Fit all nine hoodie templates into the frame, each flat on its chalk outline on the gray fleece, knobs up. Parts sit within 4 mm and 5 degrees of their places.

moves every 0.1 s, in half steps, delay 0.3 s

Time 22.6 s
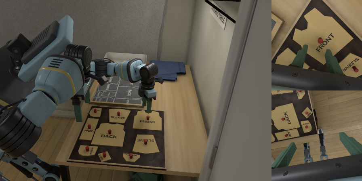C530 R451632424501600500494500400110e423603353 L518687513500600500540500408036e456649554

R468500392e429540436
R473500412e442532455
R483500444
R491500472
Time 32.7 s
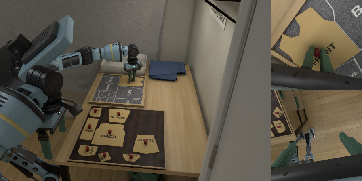C530 R441632388501600500494500400110e401614332 L496699621501600500410501456016e422648600

L498502501
hold
hold
L501502502500500500520
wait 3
L499498498
L499492498
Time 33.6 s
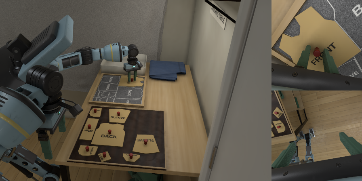C530 R441632388501600500494500400110e401614332 L496700621501600500410501455036e422648600

L499480498500498500500
L498464494
L496454476501492502500
L491452451501484502500
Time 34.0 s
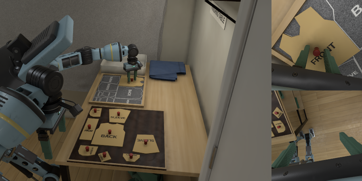C530 R441632388501600500494500400110e401614332 L496698621501600500411501455036e421648600

L486462421500474500500e481488515
L479478399500466500500
L475492382498462501500
L477500377498460501500
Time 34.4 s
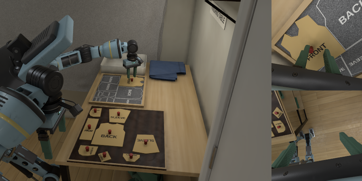C530 R441632388501600500494500400110e401614332 L494688611501600501416501445036e418645602

L477502374499460503500
L476500372499460503500
L477500374500460500500e525502486
L477500374499458498500
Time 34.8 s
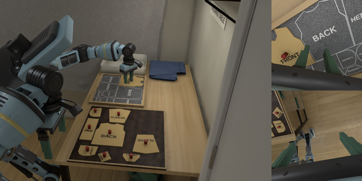C530 R441632388501600500494500400110e401614332 L489687585500600501435501424036e416646603

L478502371497458499500
L479502373498460501500
L477500374498460501500
L477500374498460501500
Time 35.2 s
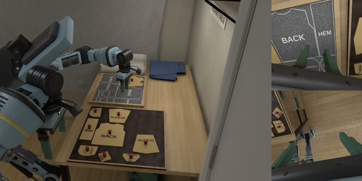C530 R441632388501600500494500400110e401614332 L485687558500600501462501408036e422648599

L477500374500458500500e559500444
L478500376500458500500e560484439
L478500376499460498500e560484432
L477502374497460499500e559482426
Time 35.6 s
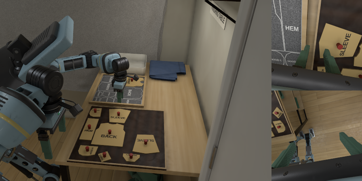C530 R441632388501600500494500400110e401614332 L480687531499600500490500400036e435650589

L478500376497460499500e556482421
L478500378499460498500e551490414
L479508387500462500500
L482518404498468501500
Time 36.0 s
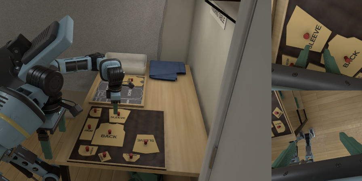C530 R441632388501600500494500400110e401614332 L475687503500600500520500402036e447646573

L488524434497478499500
L493520464499488498500
L497512485
L499506496498498501500
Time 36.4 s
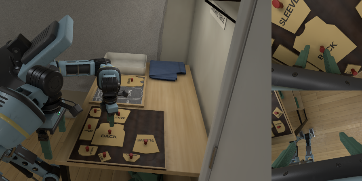C530 R441632387501600500494500400110e401614332 L472691483499600500542500409036e455648557

hold
hold
hold
hold
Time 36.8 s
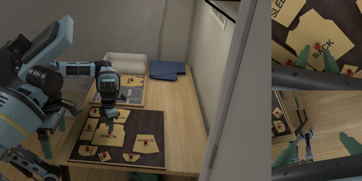C530 R441632388501600500494500400110e401614332 L471692481499600499545499411036e455649555

hold
L502498499
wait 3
L500512500
L501524497
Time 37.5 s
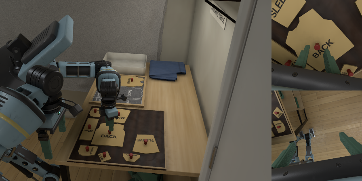C530 R441632388501600500494500400110e401614332 L471692481499600499545499410036e455649555

L501530497501500497500
L502530499
L500522500500500500500
L500512500500500500464
L500504500500500500500
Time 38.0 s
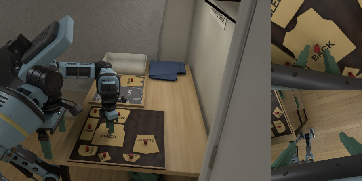C530 R441632388501600500494500400110e401614332 L472697481500600499544499410036e455652555

hold
L500500500
hold
L500496500
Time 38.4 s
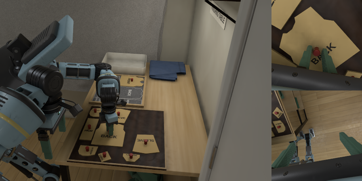C530 R441632388501600500494500400110e401614332 L472699481500600499545499410016e455653555

L500490500
L501472504500502500500
L502458511500506500500e501472509
L508450533500514500500
L512450559501524502500
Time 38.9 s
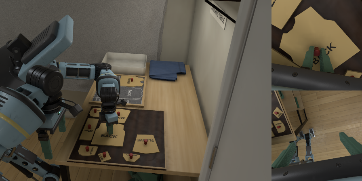C530 R441632388501600500494500400110e401614332 L472699481500600499545499410016e455653555

L518462586501538502500
L521476606500548500500
L525490618500550500500
L524498621501552502500e448494584
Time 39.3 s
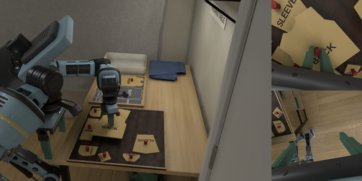C530 R441632388501600500494500400110e401614332 L474688490500600499531499405016e452646565

L524500621503554501500e445490577
L526498619503554501500e442492572
L526498619500554500500e444494561
L527500621500554500500e444494556
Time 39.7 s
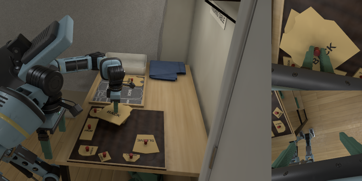C530 R441632388501600500494500400110e401614332 L478686515500600499494499400016e440645583

L526500619500554500500
L526500619500554500500
L526500619500554500500
L526502619502554499500
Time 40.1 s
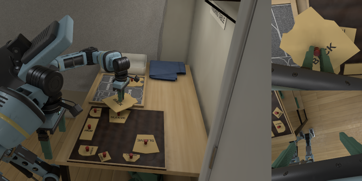C530 R441632388501600500494500400110e401614332 L484686541500600499455499411016e428644595

L524514613502552499500
L522528603500546500500
L517538580500536500500
L512540552502524499500e493502504
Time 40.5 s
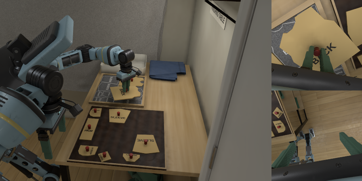C530 R441632388501600500494500400110e401614332 L489686567501600499424500435016e420644601

L506530524502514499500
L504516509
L499508503
hold
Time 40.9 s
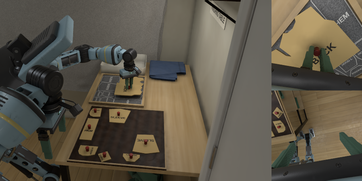C530 R441632388501600500494500400110e401614332 L492694582500600500411500454016e418645602

hold
hold
L502504499
L502510499
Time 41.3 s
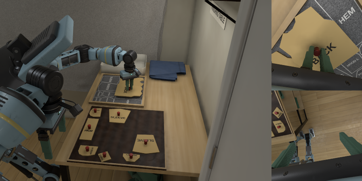C530 R441632388501600500494500400110e401614332 L492695583501600500411501455016e418645602

L501514497
L502514499
L503510501
L502506503
hold
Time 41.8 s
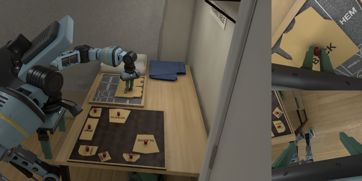C530 R441632388501600500494500400110e401614332 L493698583501600500411500455016e418646602

L501502502
L500502500
hold
hold
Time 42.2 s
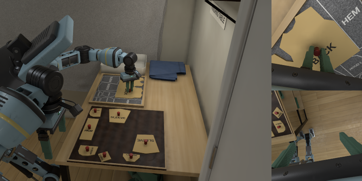C530 R441632388501600500494500400110e401614332 L493699583501600500411501455016e418646602

L500500500500500500520
hold
hold
hold
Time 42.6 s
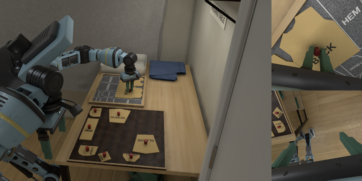C530 R441632388501600500494500400110e401614332 L493699583501600500411501455021e418646602

L500498500
L500492500
L498480497
L495464492
L487454473498498501500
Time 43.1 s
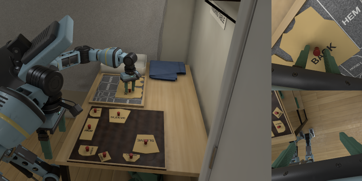C530 R441632388501600500494500400110e401614332 L493699583501600500411501455036e418646602

L473454448499496503500
L458464422501494502500
L447482401500492500500
L442494390500490500500e505498497
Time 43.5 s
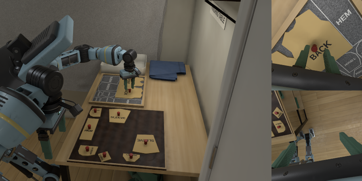C530 R441632388501600500494500400110e401614332 L491691579500600499411500454036e418644602

L440500386500490500500e515498490
L439500385500492500500e525500484
L438502383498492501500e535504477
L438502383498490501500e546504468
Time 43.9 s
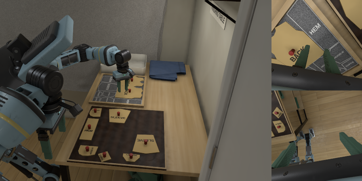C530 R441632388501600500494500400110e401614332 L480687558500600500414500449036e419644602

L440502384498490501500e555504457
L440500384498490501500e561504448
L439502382498492501500e569506433
L439502385498492501500e571506422
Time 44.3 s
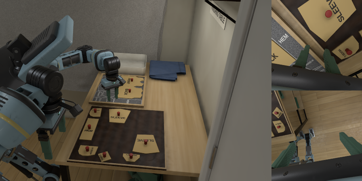C530 R441632388501600500494500400110e401614332 L467687533500600500418500443036e428644595

L439502385498490501500e572504412
L445508395498492501500e563504411
L454518411500494500500
L467522435500494500500
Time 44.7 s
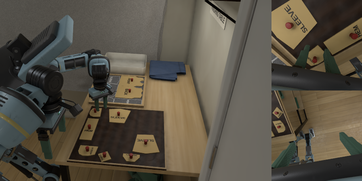C530 R441632388501600500494500400110e401614332 L454687508500600499422499438036e443646580

L480518463498496501500
L492512484
hold
hold
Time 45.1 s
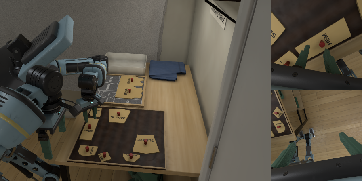C530 R441632388501600500494500400110e401614332 L445691490500600500425500434036e451648566

hold
L502510499
L502522499
L502530499
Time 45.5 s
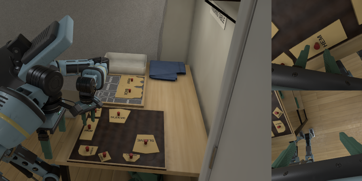C530 R441632388501600500494500400110e401614332 L444692489499600499425499434036e451648565

L502530499
L502522499
L500512500498500501464
L500506500
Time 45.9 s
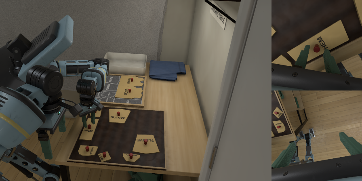C530 R441632388501600500494500400110e401614332 L445697489499600499425499434036e451652565

L500502500
hold
hold
hold
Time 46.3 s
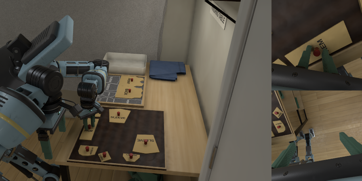C530 R441632388501600500494500400110e401614332 L445699489499600498425498434016e450653566

hold
L500494500
L500488500502500499500
L502472503502502499500
L508456512502508499500
L522448533500522500500
